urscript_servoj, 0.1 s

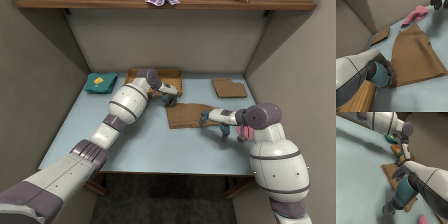R joints 13 22 -4 124 45 -86 -24, 520 -174 920, 4 3 -100, 67 74 5, 100, tips 21 -2 153, 30 118 154, 6 118 154. L joints 45 14 -28 75 50 -74 -41, 752 45 832, -1 1 -100, -46 89 2, 0, tips 21 -53 151, 30 -67 154, 6 -67 154. Torso joints 555. Base. Camera 123 6 1529, 63 5 -78, 8 -100 0
servoj([0.2273, 0.3880, -0.0752, 2.1653, 0.7805, -1.5075, -0.4237]) # right
rq_move(41) # right
set_thumb([0.021, -0.002, 0.153]) # right
set_index([0.030, 0.118, 0.154]) # right
set_middle([0.006, 0.118, 0.154]) # right
servoj([0.7812, 0.2417, -0.4879, 1.3165, 0.8719, -1.2842, -0.7115]) # left
rq_move(255) # left
set_thumb([0.021, -0.053, 0.151]) # left
set_index([0.030, -0.067, 0.154]) # left
set_middle([0.006, -0.067, 0.154]) # left
set_torso([0.555])
set_base([0.000, 0.000, 0.0000])

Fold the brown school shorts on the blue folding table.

set_thumb([0.022, -0.002, 0.153]) # right
servoj([0.7787, 0.2467, -0.4858, 1.3229, 0.8742, -1.2878, -0.7110]) # left
rq_move(241) # left
set_thumb([0.022, -0.042, 0.153]) # left
set_index([0.030, -0.072, 0.155]) # left
set_middle([0.006, -0.072, 0.154]) # left
set_base([0.000, 0.000, 0.0003])
